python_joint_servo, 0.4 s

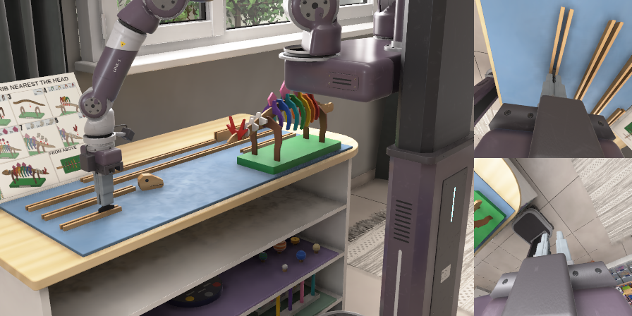R joints 71 -10 52 109 0 29 -43, 145 -439 1009, 0 0 -100, -47 -88 0, 16. L joints 46 64 31 56 -1 29 44, 378 524 782, 0 1 -100, 100 0 0, 5. Torso joints 779. Base. Camera -695 1192 1280, 66 -68 -31, -72 -69 -2
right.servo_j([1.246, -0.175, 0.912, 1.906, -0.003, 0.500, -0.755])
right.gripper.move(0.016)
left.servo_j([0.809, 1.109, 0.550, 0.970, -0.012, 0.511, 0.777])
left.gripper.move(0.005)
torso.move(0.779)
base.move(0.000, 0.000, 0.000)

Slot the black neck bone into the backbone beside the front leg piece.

right.servo_j([1.247, -0.174, 0.912, 1.905, -0.003, 0.500, -0.756])
left.servo_j([0.793, 0.992, 0.588, 1.062, -0.013, 0.497, 0.772])
left.gripper.move(0.000)
